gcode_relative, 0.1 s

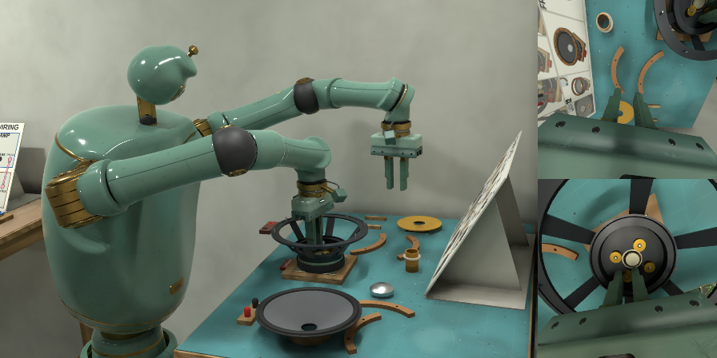R 461 137 57, 0 0 -100, -23 -97 0, 16. L 622 284 165, 0 0 -100, -98 18 0, 22. Base. Camera 939 -1211 616, -38 88 -27, 92 38 -7

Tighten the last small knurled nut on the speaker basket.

T1 G91 G1 X0.1 Y-0.3 Z-0.1 A0.0 B0.0 C-3.3 S0.0
